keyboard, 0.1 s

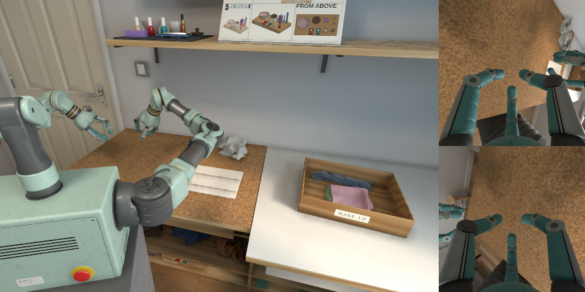R -359 496 1035, -50 83 24, 77 55 -33, 39, tips 0 -28 147, 24 14 146, -24 14 147. L -522 493 1011, 55 79 27, 63 -61 48, 30, tips 0 23 147, 20 -12 147, -20 -11 147. Base. Camera 666, 0 47 88, 100 -1 0

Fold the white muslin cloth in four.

R> d15 f2 w5 i1 l2
